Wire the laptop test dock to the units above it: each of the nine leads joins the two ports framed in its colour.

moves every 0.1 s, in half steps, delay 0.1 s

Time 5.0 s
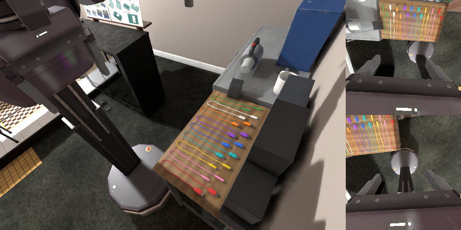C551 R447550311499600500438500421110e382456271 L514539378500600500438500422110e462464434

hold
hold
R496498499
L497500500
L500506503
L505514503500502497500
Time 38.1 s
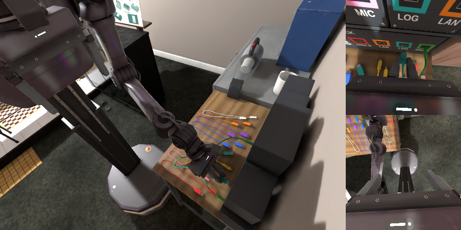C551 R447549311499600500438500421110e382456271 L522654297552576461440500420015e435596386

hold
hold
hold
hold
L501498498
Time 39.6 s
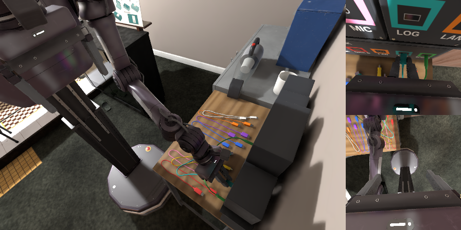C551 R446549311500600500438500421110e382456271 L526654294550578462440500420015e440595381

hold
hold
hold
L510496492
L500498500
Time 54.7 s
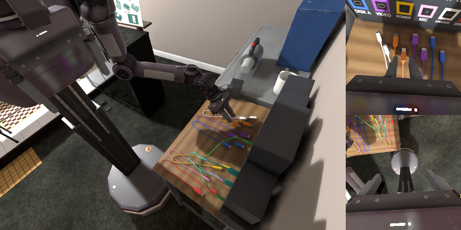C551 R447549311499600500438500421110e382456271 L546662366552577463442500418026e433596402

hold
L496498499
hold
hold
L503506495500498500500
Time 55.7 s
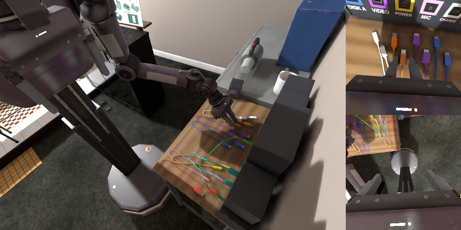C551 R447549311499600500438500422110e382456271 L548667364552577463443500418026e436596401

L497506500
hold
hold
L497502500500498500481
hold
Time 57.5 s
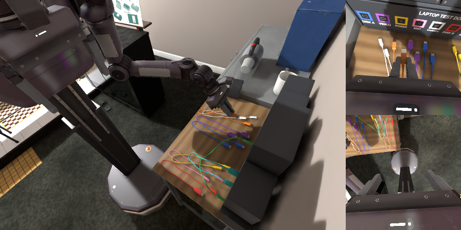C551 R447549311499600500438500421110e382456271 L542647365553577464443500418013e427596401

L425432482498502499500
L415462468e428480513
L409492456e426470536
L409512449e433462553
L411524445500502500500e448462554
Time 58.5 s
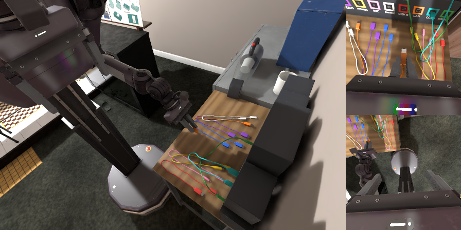C551 R447549311499600500438500421110e382456271 L499645343552576463442500419013e398583413

L536534428
L565518428
L579504433
L582498438
L580498441500502500500
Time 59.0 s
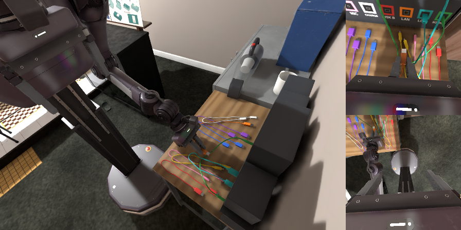C551 R447549311499600500438500422110e382456271 L510653323552576462441500419013e412593400

L570500449
L560500456
L546500466
L532500476
L515500489
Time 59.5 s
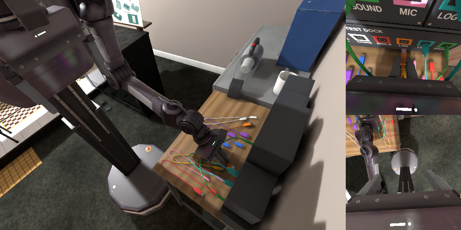C551 R447549311499600500438500421110e382456271 L529654310552577462440500420013e431596386

hold
hold
hold
hold
hold
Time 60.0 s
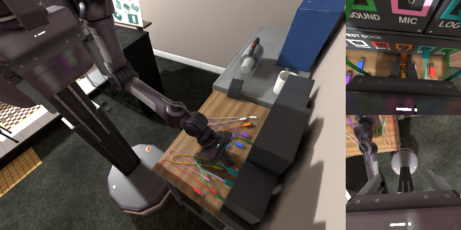C551 R447549311500600500438500421110e382456271 L531654308552577462440500420013e433596385

hold
hold
L500496500
L503496500
L504498498
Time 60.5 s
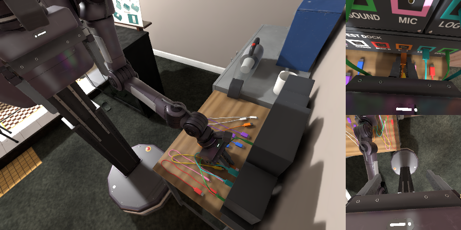C551 R447549311499600500438500422110e382456271 L531654308552577462440500420013e433596385

L505500496
L505500496
L506498495
L510496492
L514496490
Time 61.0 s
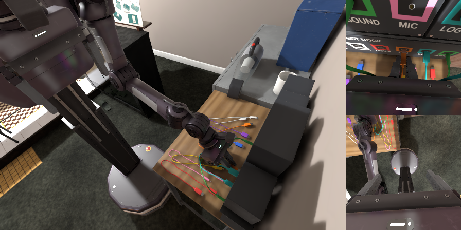C551 R447549311499600500438500421110e382456271 L532654307552577462440500420013e434596384

L516496487
L518496485
L521494483
L525494481497500498500
L524494483
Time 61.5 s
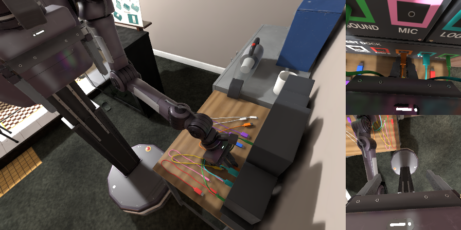C551 R446549312500600500438500421110e382456271 L534654306551578463440500420013e437596382

L520494485
hold
hold
L510496492
L500496500
L496496502
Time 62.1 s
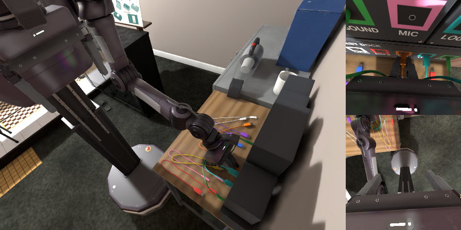C551 R446549311500600500438500422110e382456271 L534654306550578462440500420013e438596381

L496496502
L496496502
hold
hold
hold
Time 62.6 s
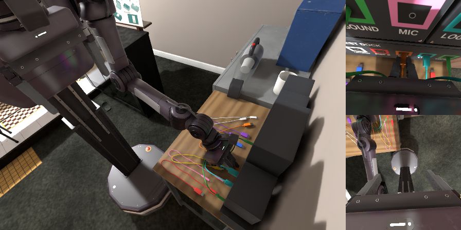C551 R447549311499600500438500422110e382456271 L534654306551577461440500420013e436596382

L497496500500500500511
L498496499
hold
hold
hold
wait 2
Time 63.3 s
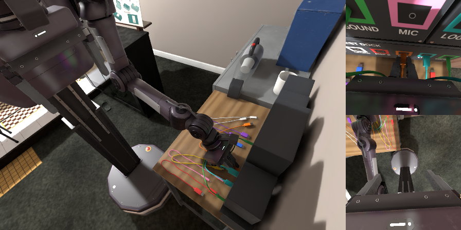C551 R447549311499600500438500421110e382456271 L534654306551577462440500420013e436596382

hold
hold
hold
L484480513
L466462525500498500500
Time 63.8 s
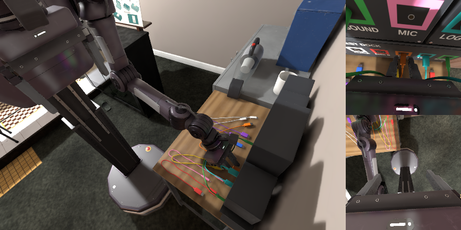C551 R447549311499600500438500421110e382456271 L534654305551577461440500420024e436596382

L442460540500492500500
L426468553500488500500
L418478562500484500500
L415486565500480500500
L416490568501478498500e425476545
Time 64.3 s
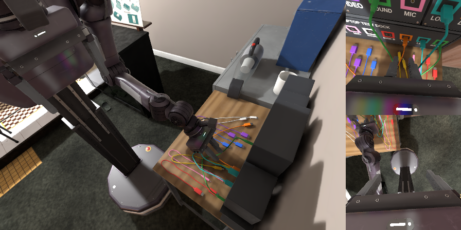C551 R447549311499600500438500421110e382456271 L518645317554577466447499415024e420595394

L425492572501478498500
L459490583500476500500
L500490595500472500500
L542496590502472501500
L572504575502474501500
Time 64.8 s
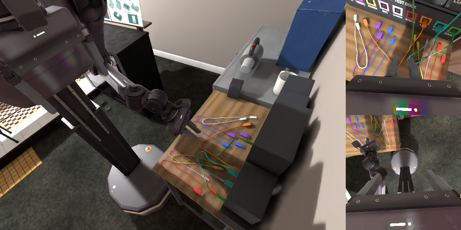C551 R447549311500600500438500421110e382456271 L505642339561576479468500405024e404588406

L589512558500476500500
L594520544500478500500
L596526533500478500500
L598528527500478500500
L597530526500478500500
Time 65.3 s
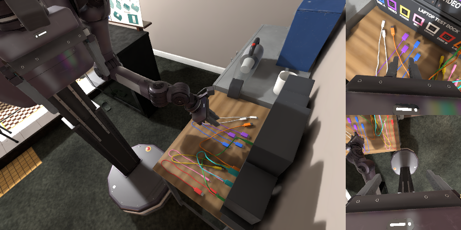C551 R447549311499600500438500422110e382456271 L529647354564577494491500400024e416594399

L592530525501478498500
L586536521501482498500
L573542517500486500500
L548540512
L525534506500498500500
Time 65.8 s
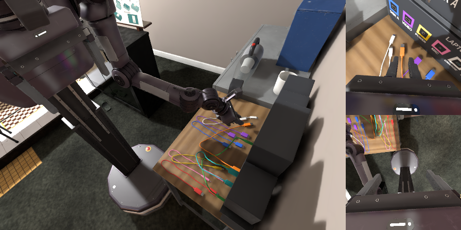C551 R447549311499600500438500421110e382456271 L554657360564577506509500400024e438596388

L509518501
hold
hold
hold
L504510501499500509500
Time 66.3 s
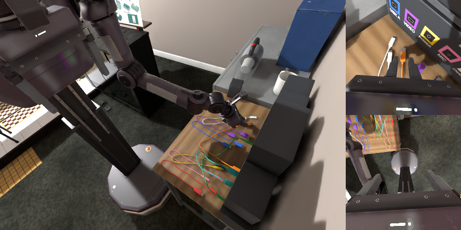C551 R447549311499600500438500421110e382456271 L558662361564577506510500401024e442596387

L510522502497502518500
L509524501498502513500
L503520500
L497510500500500503500
hold
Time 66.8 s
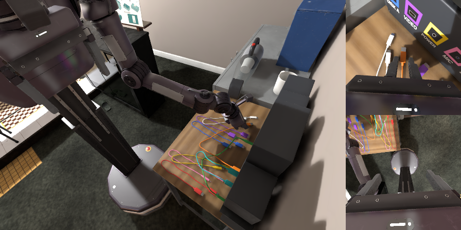C551 R447549311499600500438500422110e382456271 L560667361556582505509499400024e448595385

hold
L497498500501500498483
hold
hold
hold
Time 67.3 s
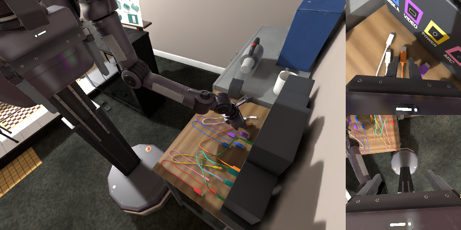C551 R447549311499600500438500421110e382456271 L560668361556583505509500400024e448595385

hold
hold
hold
hold
L491474499500504500500
L481450496498506499500
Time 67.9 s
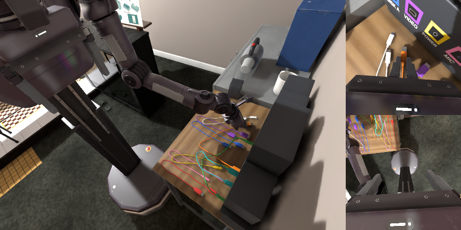C551 R447549311499600500438500421110e382456271 L560667361556583505509500400012e448595385

L460434491500510497500
L442428486500514497500
L427432478500518497500
L419440473501520498500
L414446469501518498500
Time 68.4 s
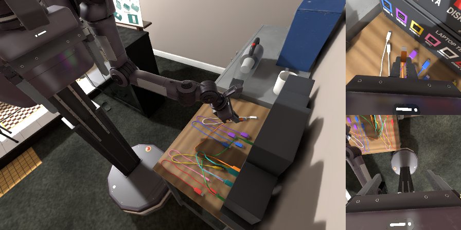C551 R447549311499600500438500421110e382456271 L546649357558581497496500400012e433597392

L414448469500518497500
L414448469500520497500
L414450466500520497500
L417454454500520497500
L424462442500520497500
